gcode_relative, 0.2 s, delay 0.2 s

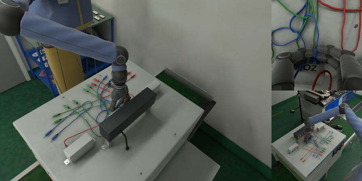R 856 -204 21, 4 0 -100, -7 100 0, 4, tips 0 -16 159, 15 10 160, -15 10 160. Base. Camera 1303 -660 887, -41 54 -74, 73 68 9

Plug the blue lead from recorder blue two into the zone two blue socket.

G91 G1 X-1.7 Y0.4 Z-0.2 A0.0 B0.0 C0.0 S0.0
M100 (thumb) 0.0 1.0 0.0
M100 (middle) 0.0 -1.1 -0.5
M100 (base) 0.4 0.0 0.0
